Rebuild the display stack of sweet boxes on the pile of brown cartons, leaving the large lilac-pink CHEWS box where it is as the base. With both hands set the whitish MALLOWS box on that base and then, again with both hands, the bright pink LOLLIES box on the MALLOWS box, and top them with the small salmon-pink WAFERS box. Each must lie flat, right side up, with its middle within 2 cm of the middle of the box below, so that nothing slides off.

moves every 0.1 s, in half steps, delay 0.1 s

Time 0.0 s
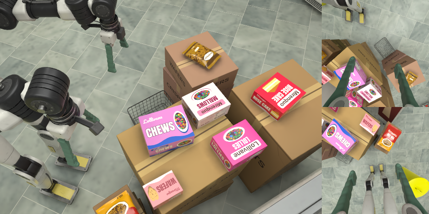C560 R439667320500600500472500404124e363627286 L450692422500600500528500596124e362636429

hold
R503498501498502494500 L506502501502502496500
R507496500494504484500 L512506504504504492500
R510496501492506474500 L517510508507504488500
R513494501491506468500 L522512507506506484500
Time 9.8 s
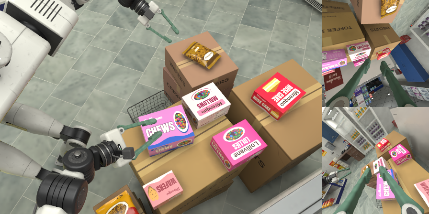C560 R490674335571537560538551423026e419661215 L508698457574555460567446551032e386683508

R500500500 L500500500
R500498500e506500498 Le504504502
Re512500499 L500498500e508510504
R500500500e516500499 Le511514505
Re519500499 Le513518506
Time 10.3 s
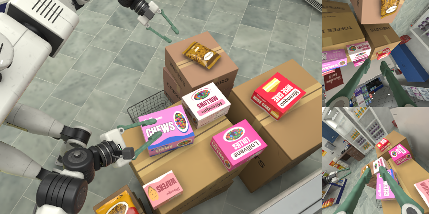C560 R490674335571537560538551423026e420661215 L508698457574555460567446551032e387684508

Re522500500 Le515522504
Re523498502 Le518524505
Re523498502 Le519524504
Re521500503 Le519524504
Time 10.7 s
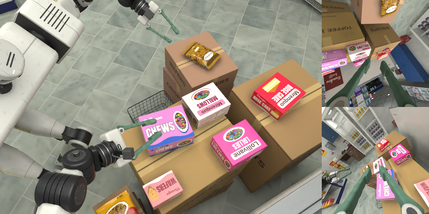C560 R490674335571537560538551423026e424662215 L508698457574555461567446551032e390689509

Re519500504 Le519522504
R500500500e518498502 Le519522504
Re516498502 L500502500e519522504
Re514500503 Le519520504
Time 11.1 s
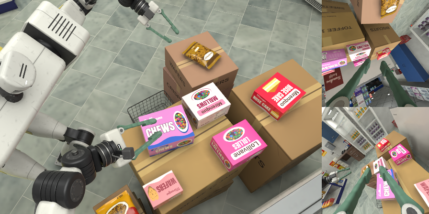C560 R490674335571537560538551423026e429662216 L508698457574555461567446551032e394694510

R500500500e511500502 Le518518502
Re508500502 Le514514503
L502502499
hold
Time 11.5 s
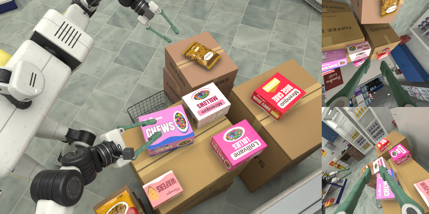C560 R490674335571537560538551423026e431662216 L508698457574555460567446551032e397698510

L500500500
hold
hold
hold
hold
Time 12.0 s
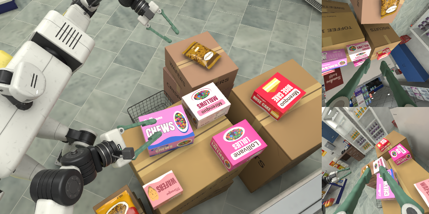C560 R490674335571537560538551423026e431662216 L508698457574555460567446551032e398698510

R519518511507498507500 L509510492499506496500e490504499
R539536522516496513500 L520520484496514491500e477508498
R553550529521494517500 L526526478494518487500e479516494
R557552532524494518500 L527526475493520483500e484524491
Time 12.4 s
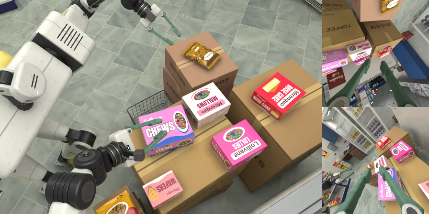C560 R496679338568537564536559428026e433668217 L511701455573551455568444547032e396699510

R558554533525496519500 L525526473495520482500
R558556533524496522500 L526528471495520482500
R557556534526496524500 L524528467494520480500
R555556535524498525500 L522528468494518480500
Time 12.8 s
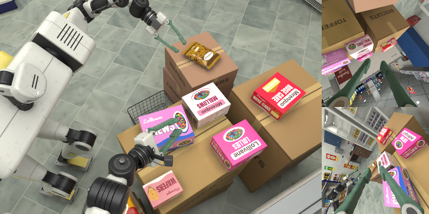C560 R509691345559535573527576441026e435685222 L517706448571540442567437539032e394703509

R554554534524498525500e511546538 L521528467495516482500
R554552534524500525500 L521526467495516482500
R550552532522500526500 L519524468497516481500
R547554534522500526500 L517526467497516481500
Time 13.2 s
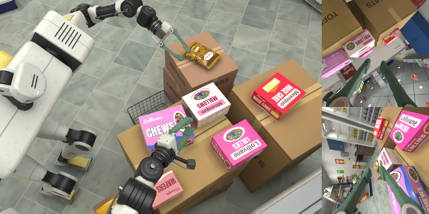C560 R520703353552533579512589456026e438696231 L521712441567528432562429533032e396708507

R548550533522502526500 L515526466497516481500
R546550532521502527500 L517524467497514481500
R542548530519502525500 L518522469495512482500
R539544527518502524500 L516522470496512483500
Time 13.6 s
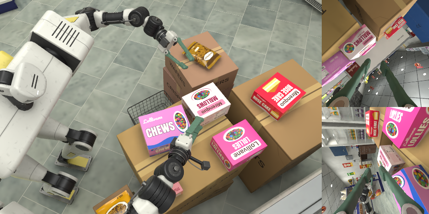C560 R531714360545529584492595471026e441704242 L525718434562517424555421528032e400711505

R534538523516502520500e512512543 L511520473497510485500
R528530520514502517500e510506537 L510516479498508487500
R521526517512502514500 L508514483498508489500
R516520513508502512500 L507510486499506491500
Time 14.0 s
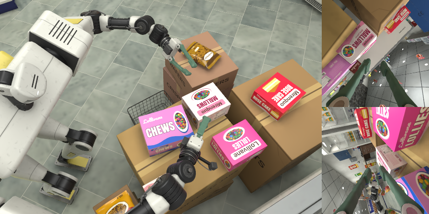C560 R538722365542526587478596482026e443707252 L528721428558508419548416526032e405714504

R509512506504502507500 L504506492
R504502502
hold
R500500500500500500500
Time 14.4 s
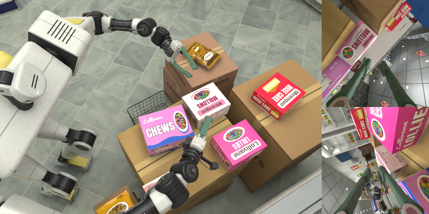C560 R539724366541525588474595486026e444708256 L528723427556506418546415525032e408715503

R501504502 L502504499
R507518507 L506522491499500498500
R514536514 L511544483499502498497
R521552520 L515564476501502497500
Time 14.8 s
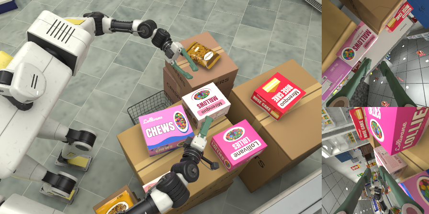C560 R540726367541525588474595486026e444708258 L529726426556506417546415525032e408716503

R523558523 L517572474
R526560528 L517568474501500497500
R530560530 L514560478501500497500
R528550527 L511546483
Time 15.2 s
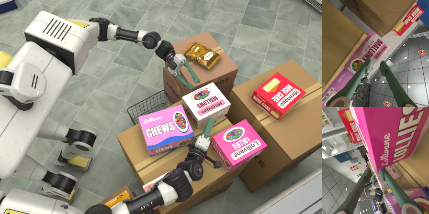C560 R546739373541524588474595486026e446709268 L533740420555505417544414524029e413721499

R522536519 L507532488502500499500
R516522513 L504518492
R511516509 L504512495
R502508513 L505506489
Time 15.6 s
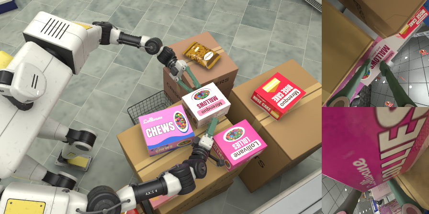C560 R550746377541524588474596486026e448705283 L534747418555504417543413524029e416725496

R494502516 L509502484
R492500517 L509498482
R493500514 L509500484
R489500517
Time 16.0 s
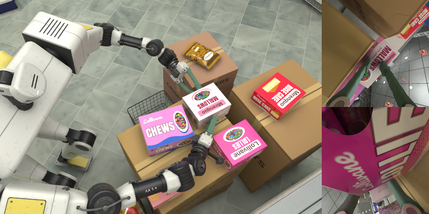C560 R550747379542525587474595486026e448705285 L536747415555505417543413524029e418726494

hold
R491500518 L503500491
hold
hold
R492480517 L503480491
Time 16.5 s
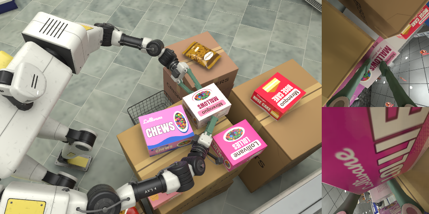C560 R550747379542525587474595486026e447706284 L536747415555505417543413524029e418726494

R492458517 L503458491
R491436516 L502436489
R489428517e508480473 L501428490
R491424518 L502424492
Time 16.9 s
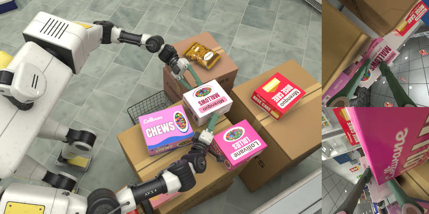C560 R550738378542525587473595485026e448705280 L536738415555505417544413524029e418723496

R491426518 L502426492
R492434517 L501434490
R491446516 L501446490
R489468517 L501468490
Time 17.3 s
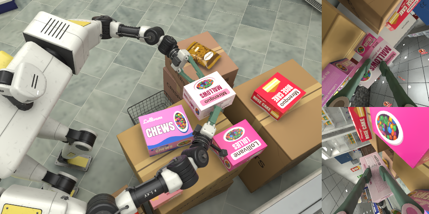C560 R550724379543525587473595485025e450700275 L536724415555505417544413524029e418718499

hold
R492496517
hold
hold
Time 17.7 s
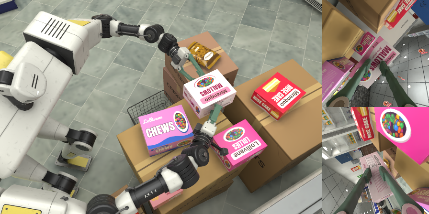C560 R550722379542525587473595486025e450699274 L536722415555505417544413524029e418717500

R477494506500500500500 L491492479
R461492492 L476490468500504500500
R442490481503502501500 L458488456500506500500
R427488474503504501500e459570436 L447488449499506498500
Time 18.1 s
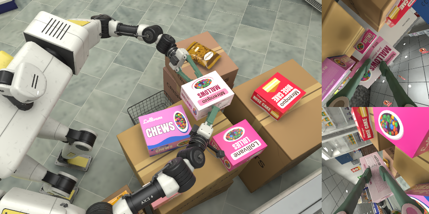C560 R546721375544525586473595486025e448702269 L533721412554505416544413523029e417718500

R414488469502504499500e449584442 L436490444499508498500
R409488465502504499500e444576446 L429488441499510498500
R409492465502504499500e445562443 L428490440499510498500
R409492465502504499500e444550441 L428492440499510498500
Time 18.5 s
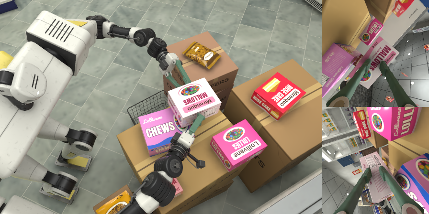C560 R529719365550526583472595487025e438718254 L518719402549505413545413520029e410719500

R409498465502504499500e443544444 L427496441498512501500
R410500466502504499500e441538448 L429496441500512500500
R418504471503504501500e446534455 L434500445500510500500
R427508477503504501500e448530462 L441506451497508499500
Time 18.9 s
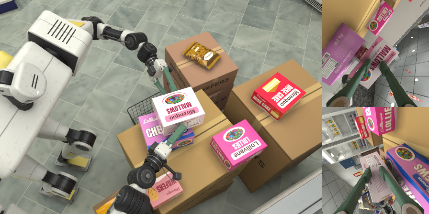C560 R511719354555526579471595489025e425728240 L503719392543506410546413517029e404720500

R441516484 L453516459497506499500
R456520491502498499500 L465520466
R472524502 L479522476500504500500
R485520510 L491518482
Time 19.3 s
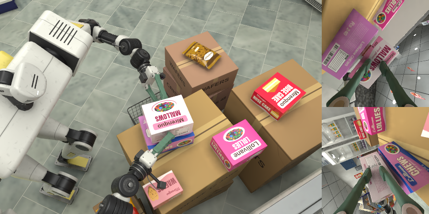C560 R501723348558525578471595490025e414733233 L494723386540505409547413516029e399723499

R493512514 L497512488
R493504514
hold
hold
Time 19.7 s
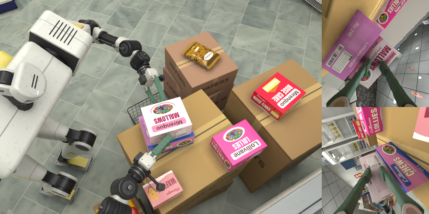C560 R500725347557525578471595491025e412735232 L494725386539505408546413515029e398723498

R499498496 L492498510
R509498477 L491498530500500500500
R529498464 L509498542503502493500
R542500469499500498500 L532500544506508484500
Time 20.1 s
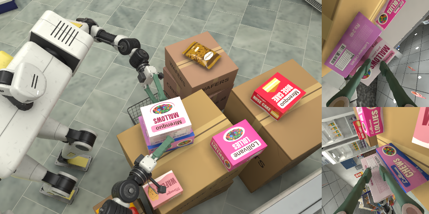C560 R502725344557525579471595491026e411734231 L492725390539505408546412515029e396722499

R552502477499502498500e518484498 L551500540510512476500
R560500482501504497500e522484504 L562498535514512474500
R561498483499504498500 L564498527514512471500
R561496483499506498500 L561498519514512471504
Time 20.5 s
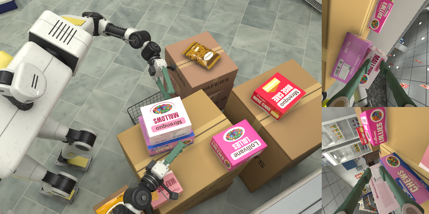C560 R513725339558524578473596491026e415731230 L504725398532506406530405504029e405715503

R561496483499506498500 L558498512514512471500
R561496483497506499500 L555498504516510470508
R559496484497508499500 L551498497516510470500
R555496485497508499500 L548498492514510471503
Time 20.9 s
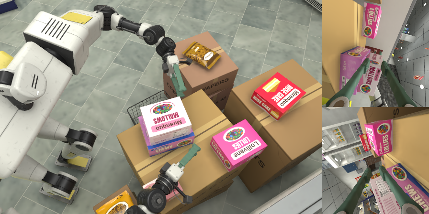C560 R527724336561524575473596491026e421727234 L516725400525510404508401491037e422707504

R552498484497508499500e524480510 L545498489515508473500e555496482
R552496487497508499500e524478510 L543498486514508474503e549508477
R550496485497510499500e523482513 L541500482514508474500e552512473
R553496486497510499500 L542500477515508473500e555512468
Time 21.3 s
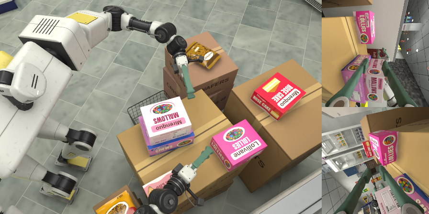C560 R538723333565525571473596491026e426723237 L526724397521515403486403482043e435705500

R553498486496510498500 L542498472517510472504e559506466
R554496483496510498500 L542498469519510471500
R554496483496510498500 L542498465519510471500
R555496485495510496500 L543498464518512473500
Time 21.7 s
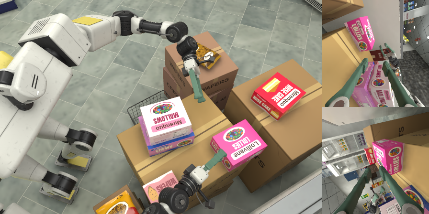C560 R550723330570526566473596490026e431720240 L535724391517523404463411472047e448707493

R553498486497510495500 L544498461518512473500
R552498484497510495500 L544498461518510473500
R545498484497510495500 L538498463518510476500
R539500486498508494500e512488514 L534498468515510480500
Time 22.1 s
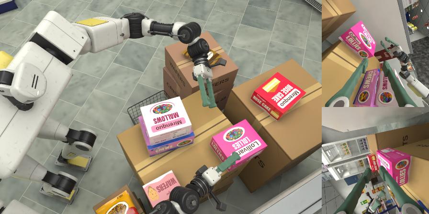C560 R562722326576525560476597489026e436716245 L545724382514532406444425466047e461703484

R532500491498508494500e509490511 L528498474512508482500
R526498492498506494500 L523500477510506486500
R517500496498504497500 L514500486506504491500
L507500493505502497500
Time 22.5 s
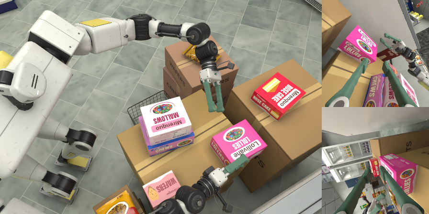C560 R568722324579523557480597489026e438714248 L550723376512538408433435464047e470699476

R502500499 L502500499
L500500500500500500500
hold
hold
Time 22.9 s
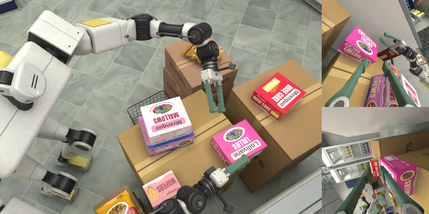C560 R569722324580523556480597489026e438714249 L551723376512539409432436464047e472698475

R513514494 L506518494505500497505
R527530489 L514538488509502492512
R533544492 L522552483512504489500
R532550498 L525560481514504488503
